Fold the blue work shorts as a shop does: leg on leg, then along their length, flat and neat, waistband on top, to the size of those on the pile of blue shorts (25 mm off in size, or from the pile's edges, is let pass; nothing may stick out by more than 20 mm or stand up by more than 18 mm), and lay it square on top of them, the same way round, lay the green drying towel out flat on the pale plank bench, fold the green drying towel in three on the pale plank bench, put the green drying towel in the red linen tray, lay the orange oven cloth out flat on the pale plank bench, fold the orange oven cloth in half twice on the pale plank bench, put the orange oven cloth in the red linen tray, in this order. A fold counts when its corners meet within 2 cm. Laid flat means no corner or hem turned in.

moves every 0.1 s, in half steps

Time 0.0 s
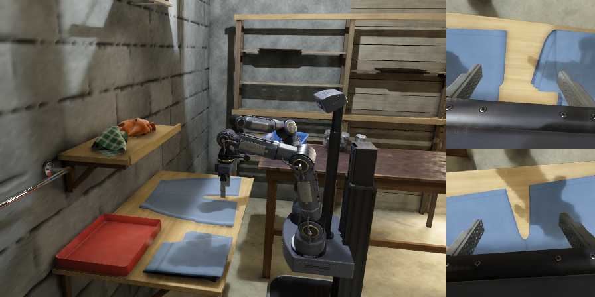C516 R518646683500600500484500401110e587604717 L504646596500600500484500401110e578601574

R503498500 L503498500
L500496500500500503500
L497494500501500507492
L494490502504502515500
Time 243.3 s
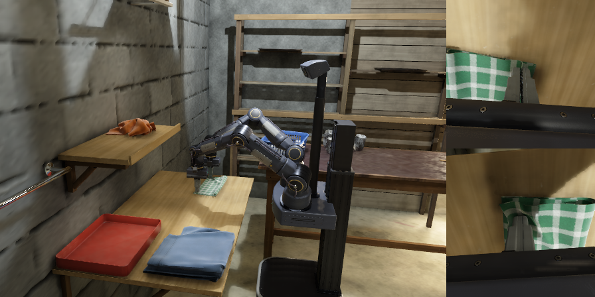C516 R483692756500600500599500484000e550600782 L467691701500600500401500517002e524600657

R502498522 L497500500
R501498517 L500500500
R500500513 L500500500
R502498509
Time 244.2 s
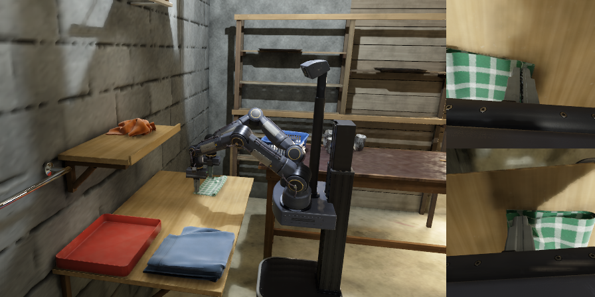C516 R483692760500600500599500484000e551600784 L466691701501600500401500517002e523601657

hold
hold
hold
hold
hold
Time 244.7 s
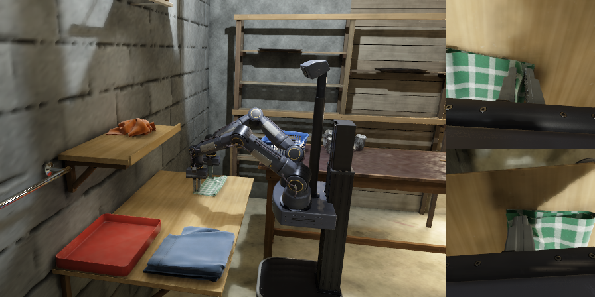C516 R483692760500600500599500484000e551600784 L466691701501600500401501517012e523601657

L500498500500500500510
R500498500 L496498501
R498498501 L491498502
L488498502
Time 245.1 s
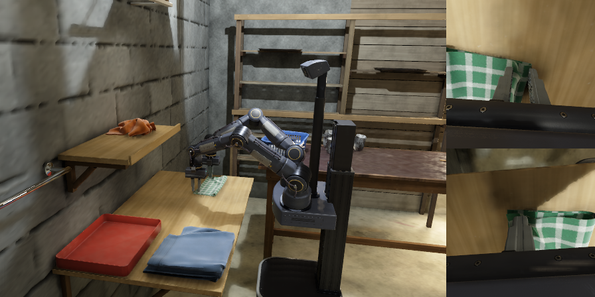C516 R482692761500600500599500484000e550600784 L464691701501600500401501517022e523602658

R498500501 L489500499
R498498501 L489500499
R498500501 L489502499
R500502500 L490502500
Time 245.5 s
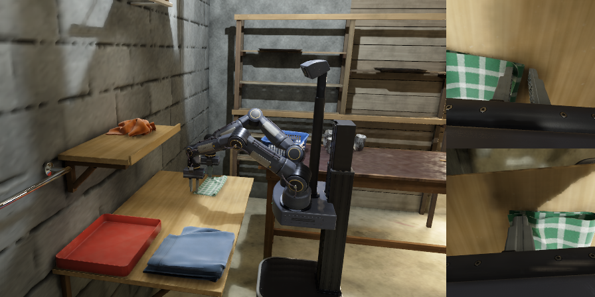C516 R482692761500600500599500484000e550601784 L462691701501600500401501517022e521604659

R502504499 L492504499
R503504500 L496506498
R503504500 L499508498
R502504499 L502508499
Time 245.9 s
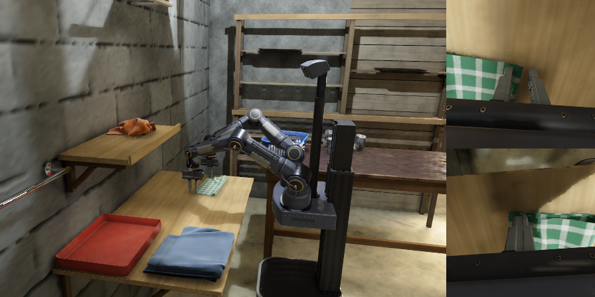C516 R482693761500600500599500484000e550601784 L461693701501600500401501517022e520606659

R502504499 L502506499
L502504499
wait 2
R502494499 L502494499
R502484499500500500510 L502484499500500503505
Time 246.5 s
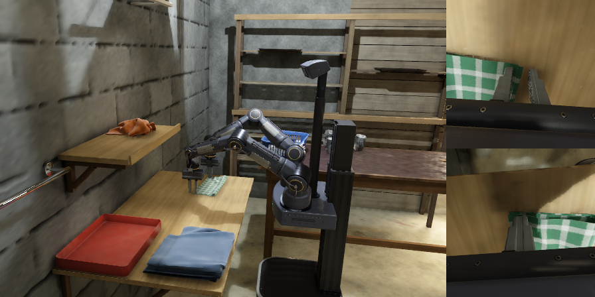C516 R482693761500600500599500484000e550601784 L461693701501600500401501517022e520606659

R504472499 L504472499
R508462497500500500522 L510464497500500500510
R513460494 L518462493
R516464495500500500531 L524464489500500500505
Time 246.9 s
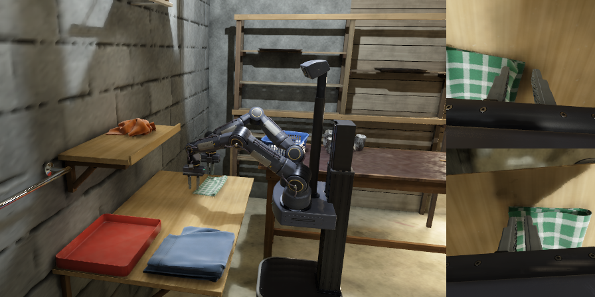C516 R483686761500600500599500484017e552598783 L462687701501600500401501517032e523602658

R525468496 L534466485
R529472495500500500508 L540470483500500500503
R528478493 L538478483
R522486495 L530486486
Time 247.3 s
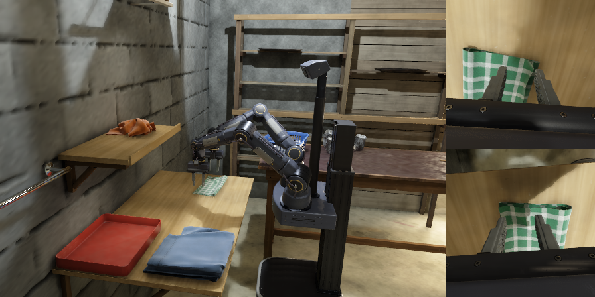C516 R488681760500600500599500484040e557593784 L469681698500600500401500517040e528594653

R513492497 L519492492
hold
hold
hold
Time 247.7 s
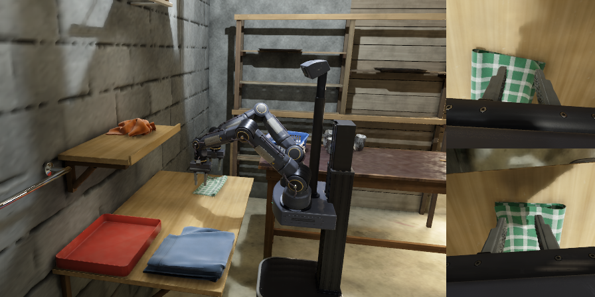C516 R489680759500600500599500484040e558592784 L471680697500600500401500517040e529592652

R502498499500506503500 L502498499501496502500
R502498499498512504500 L503498500502490503500
R503498498498518504500 L504498499505484503500
R503498498497522505500 L506498501505480503500
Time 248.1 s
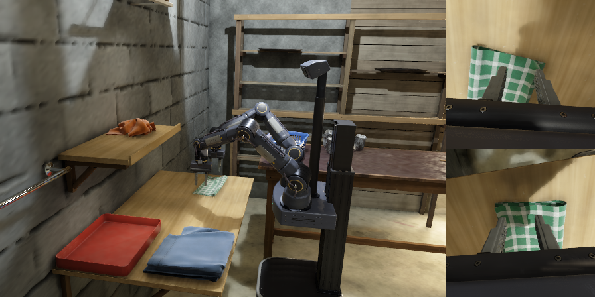C516 R490680759498600499597502475040e559591784 L472680697498600502400498509040e530591652

R503498498495528507500 L506500501508474504500
R503498498495534509500 L505498503509472505500
R505498496495536509500 L506498501509470505500
R503496495495534509500 L506498501508470507500
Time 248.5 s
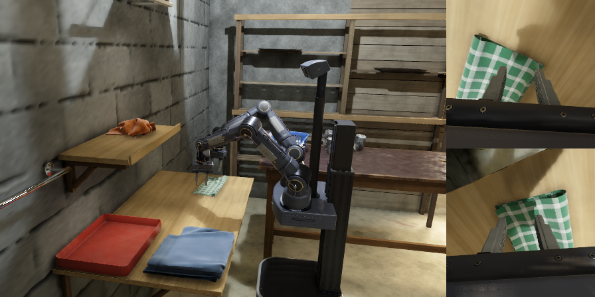C516 R490680759492600497589506455040e562589784 L472680697495600507401495491040e532589650

R503498498493534508500e511492504 L506498501508470507500
R503498498495534509500 L506498501509470505500
R503498498495534509500 L506498501509470505500
R503498498495534509500 L506498501509470505500
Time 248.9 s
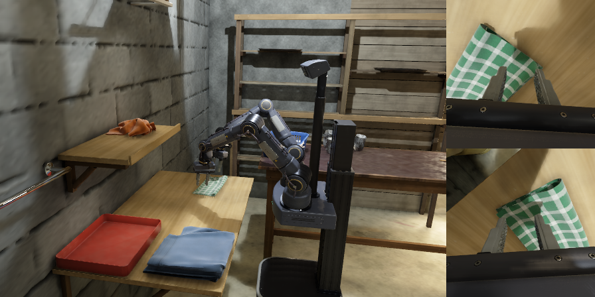C516 R490680758484599495573509433040e565586784 L473680698488599511406492467040e535586649

R502498499495536509500 L506496501509468505500
R503498498495536509500 L506498501508470504500
R503498498493536508500 L504498499508470507500
R504496499493534508500 L506498501508470507500
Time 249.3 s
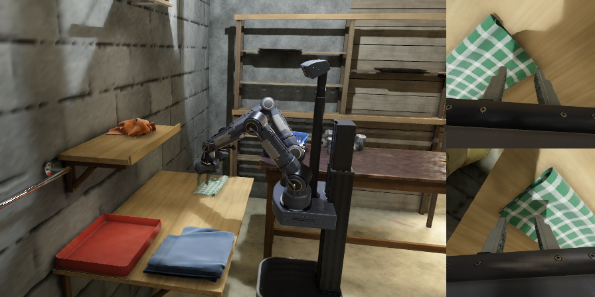C516 R490680758477597496554509416040e568583782 L474680698481597514416491447040e538583650

R504498499495534509500 L506498501509470505500
R504498499495534509500 L506498501509470505500
R502498499495536509500 L504496499509468505500
R503498500495536509500 L506498501508468507500
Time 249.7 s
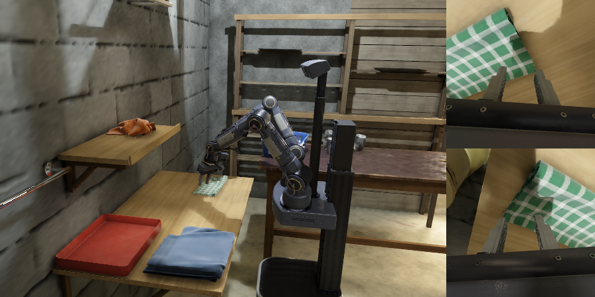C516 R491680758471596498534509406040e570580779 L475680698476596515428492431040e542580651

R504496499495534509500 L506498501508470507500
R504496499495534509500 L506498501509470505500
R504498499496534508500 L504496499509470505500
R504498499493536508500 L504496499509470505500
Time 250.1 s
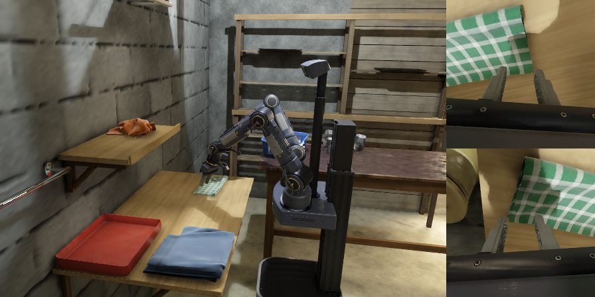C516 R491679758465594503509507401040e572577775 L475679698468594515445495416040e546578654

R504496499493534508500 L506498498508470507500
R503496500495534509500 L506498498507470505500
R503498500496530508500 L506498501507474505500
R504498499496528508500 L504498499507476505500
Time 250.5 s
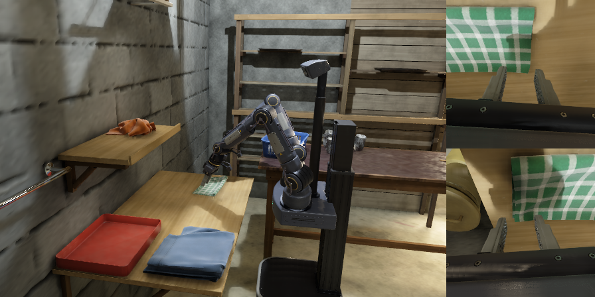C516 R492679758461592508485502401040e573575770 L476679698462592513464498407040e550576659

R504498499497520505500 L504498499505482503500
R503498498498514504500 L503498498504488502500
R503500500498508501500
L502498499
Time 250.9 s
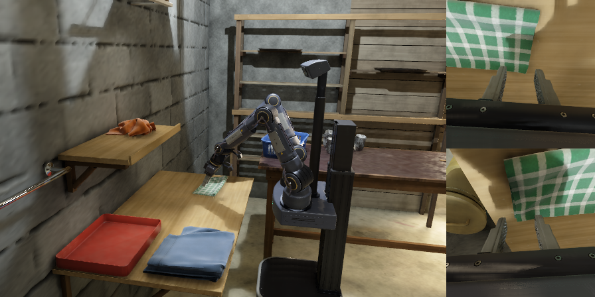C516 R492679758459591511473500404040e573574768 L476679698460591511473500404040e552575661

hold
hold
L499504496500498500494
L495512494500498500483
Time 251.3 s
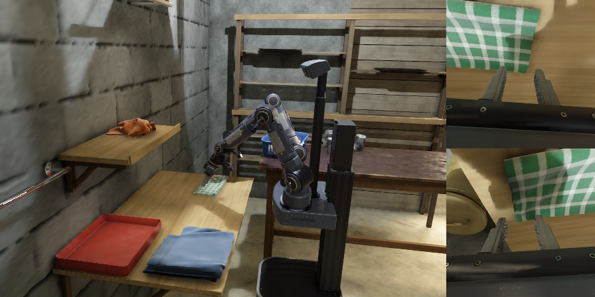C516 R492679758459591511473500404040e573574768 L476680698460591511473500404040e552575661

R502498499 L488520492
L484524490500502500475
L481524489
L478522492501500502489
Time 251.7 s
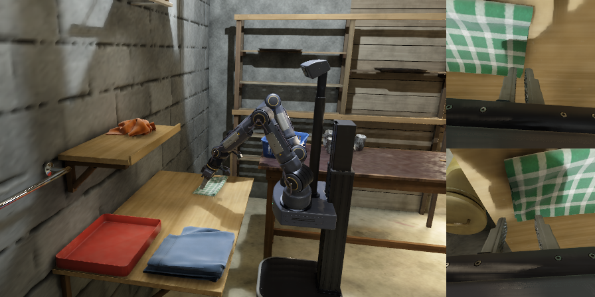C516 R492679758459591511474500404040e573574768 L472685696460591511473500404004e548578662

L478520497
L479520499
L476518501
L475518504
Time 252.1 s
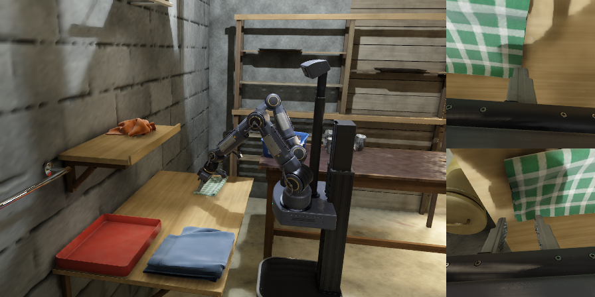C516 R492679758459591511474500404040e573574768 L467689696459591512473500404000e543581663

L471512505
L473506504
L475500504
L482498504
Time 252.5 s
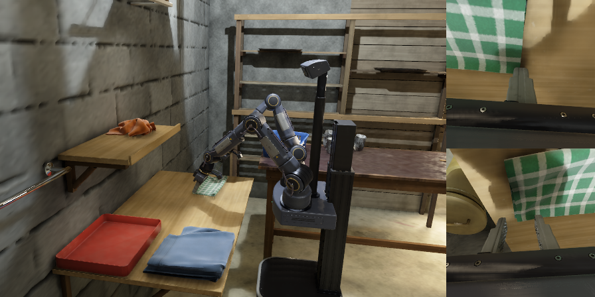C516 R492679758459591511474500404040e573574768 L462691697459591511473500404000e538585664

hold
hold
hold
L499500498
L497502500
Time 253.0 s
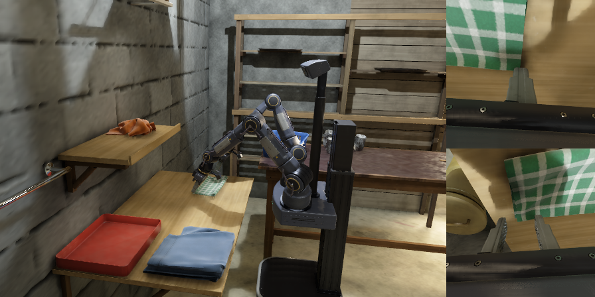C516 R492679758459591511474500404040e573574768 L461690698459591512473500404000e538586664

L497506500
L500508500
L502510499
L502508499
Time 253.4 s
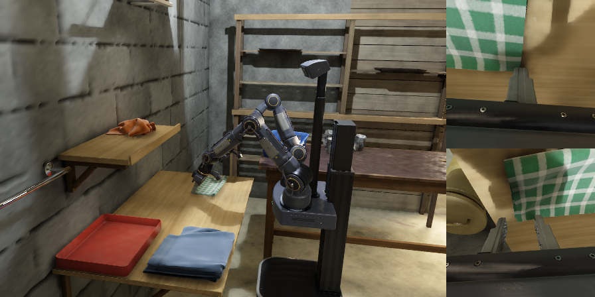C516 R492679758459591511474500404040e573574768 L460692698459591512473500404000e537587664

L502506499
hold
hold
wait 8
L502496499
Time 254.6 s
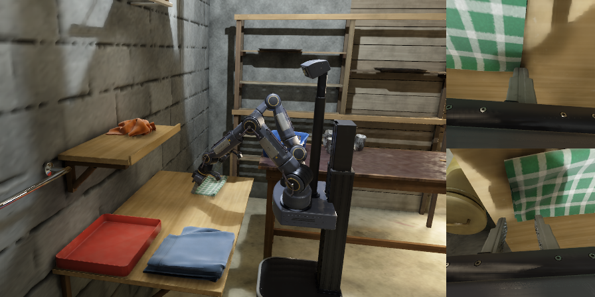C516 R492679758459591511474500404040e573574768 L460692698459590512473500404000e537587664

L499484498499500498510
L497474500500500500506
L502468499500500500513
R502498499 L511474501
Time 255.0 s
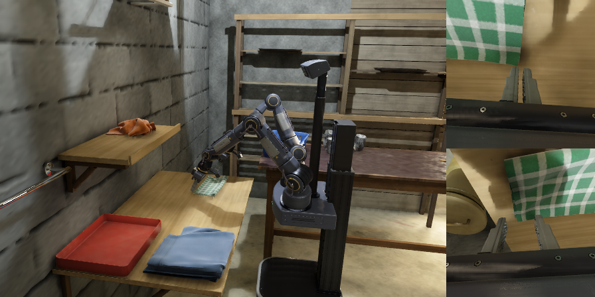C516 R492679758459591511474500404040e573574768 L460688698459591511473500404006e538585663

L517480502500500500518
L527486502
L537488501500500500521
L550490501
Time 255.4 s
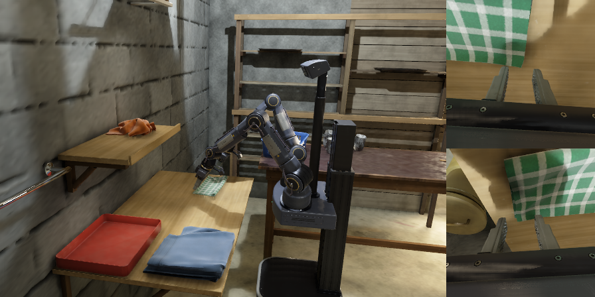C516 R492679758459591511474500404040e573574768 L466685698460591511473500404034e542582663

L556494499500500500506
L551496500
L538498500
L522498503
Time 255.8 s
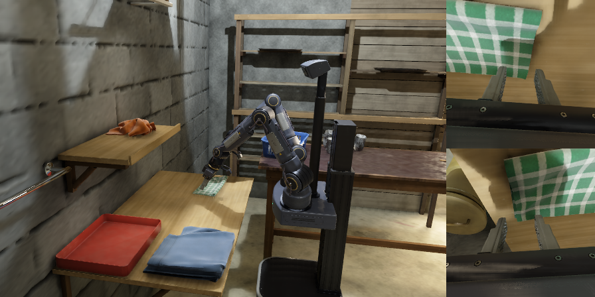C516 R492679758459591511474500404040e573574768 L475684698459591512473500404040e548578663

L510498500
hold
hold
R502504496 L504502502
R499512493 L504504505
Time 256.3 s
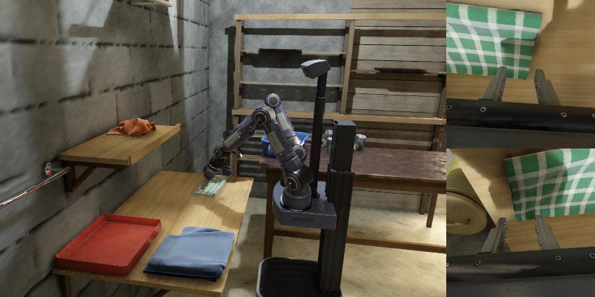C516 R492679758459591511474500404040e573574768 L475684698460591512473500404040e549577663

R498522488e478510495 L506508508
R496526488501500502497e474512493 L505510509498500501497
R497530487e472512487 L505514509
R498532488500500500500e472512484 L505518509
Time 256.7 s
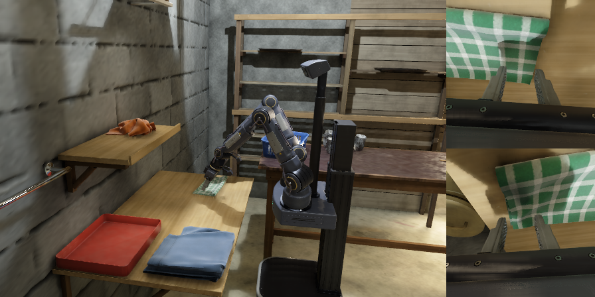C516 R491685756459591511473500404039e568576766 L476686700459591511473499404040e549578666

R501532492 L504522505
R499532496 L502524503
R500526497 L501522502
R500518497 L503518500
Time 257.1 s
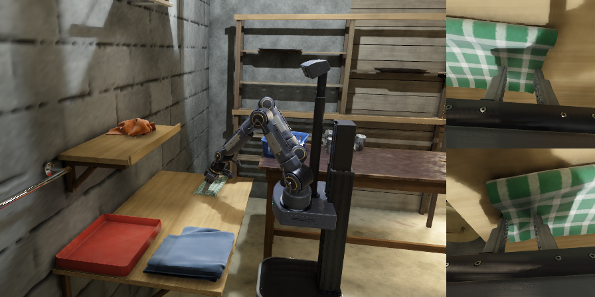C516 R491692755460591511474500404037e563578763 L476691701459591511473499404037e547580670

R503508498 L503510500
hold
L502506499502500499500
hold
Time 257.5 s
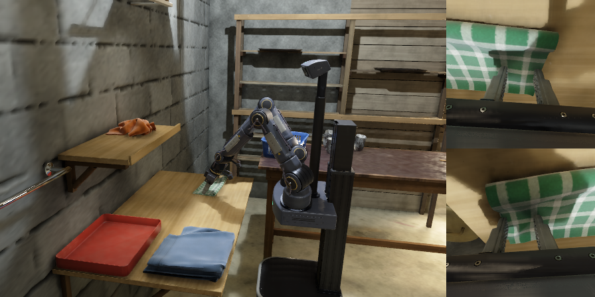C516 R491692755459591511474500404037e563578762 L476692701459590511473499404037e547581670

hold
R500506497499500498495 L504506502499500498495
R501506494499500498490 L504506505499500498490
hold
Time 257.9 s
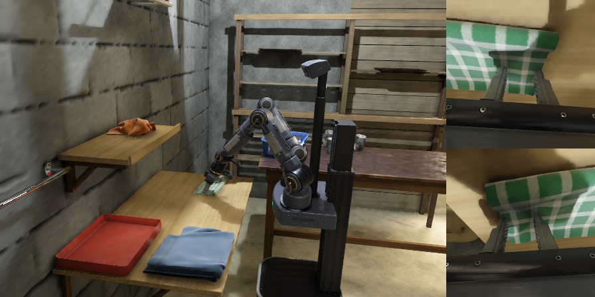C516 R491692754459591512473500404037e563579762 L476692702459591511473499404037e547581670

R501506492498500501490 L504506505502500499490
R501506492498500501490 L505506506502500499490
R501506492499500498490 L505506506502500499490
R499506493499500498500 L505506506500500500490
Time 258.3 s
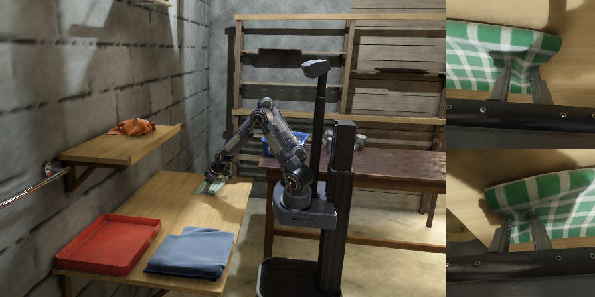C516 R490692754459590512473500404027e562579761 L477692703459591511473500404028e547581671

R499506493499500498490 L505506506500500500490
R501506492497500500490 L505506506502500499492
R502506493497500500491 L505506506502500499491
R502506493 L504506505500502497496
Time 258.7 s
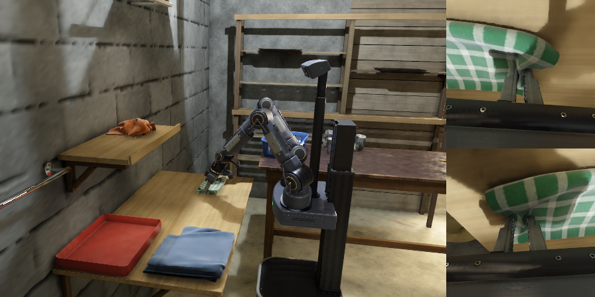C516 R490692753459591511473500404018e562579761 L477692704459590511474500404009e547581672

R501506492500500500491 L505506506499502498495
R501506492 L504506505
R502506493 L505506506
L504506505502500499500
